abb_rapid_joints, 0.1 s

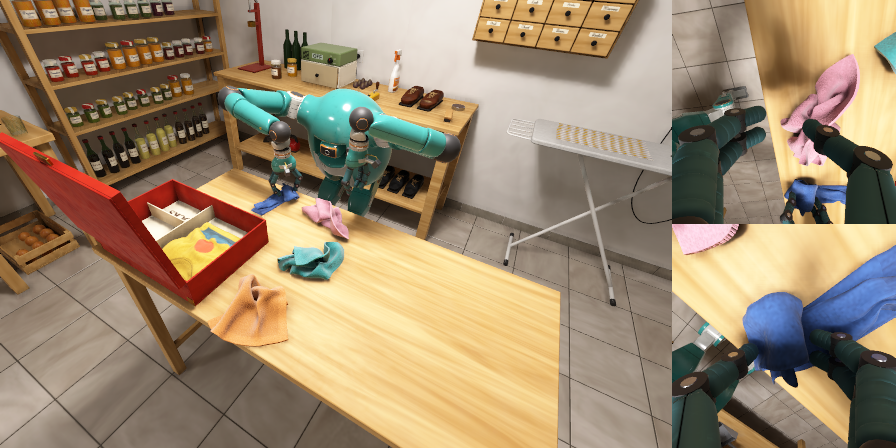R joints 133 47 -87 103 107 -81 121, 459 -7 36, -4 3 -100, 78 -62 -5, 49, tips 0 -34 146, 12 33 147, -12 33 147. L joints 113 88 -53 114 -69 106 48, 443 273 139, -1 -1 -100, 99 -17 -1, 35, tips 0 27 145, 12 -25 147, -12 -26 147. Torso joints 330. Base. Camera 1271 660 714, -68 -37 -63, -51 86 5
T_ROB_R: MoveAbsJ [132.5,47.2,-86.7,102.7,107.3,-80.7,120.9], vmax, fine, tool0;
T_ROB_R: g_MoveTo 49.3;
T_ROB_R: Set_thumb [0.0,-33.7,145.6];
T_ROB_R: Set_index [11.5,32.5,146.9];
T_ROB_R: Set_middle [-11.5,32.7,146.7];
T_ROB_L: MoveAbsJ [113.0,88.2,-53.2,114.5,-69.1,106.0,48.1], vmax, fine, tool0;
T_ROB_L: g_MoveTo 34.8;
T_ROB_L: Set_thumb [0.0,26.6,145.2];
T_ROB_L: Set_index [11.5,-25.0,146.9];
T_ROB_L: Set_middle [-11.5,-25.5,146.7];
Set_torso [330.1];
Set_base [0.0,0.0,0.0];

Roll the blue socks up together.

T_ROB_R: MoveAbsJ [131.7,47.8,-86.2,101.4,108.3,-81.0,118.5], vmax, fine, tool0;
T_ROB_R: g_MoveTo 50.4;
T_ROB_R: Set_thumb [0.0,-35.3,145.6];
T_ROB_R: Set_index [11.5,33.5,146.8];
T_ROB_R: Set_middle [-11.5,33.7,146.7];
T_ROB_L: g_MoveTo 34.6;
T_ROB_L: Set_thumb [0.0,26.9,145.2];
T_ROB_L: Set_index [11.5,-24.8,146.9];
T_ROB_L: Set_middle [-11.5,-25.6,146.7];
Set_base [0.2,0.0,0.0];
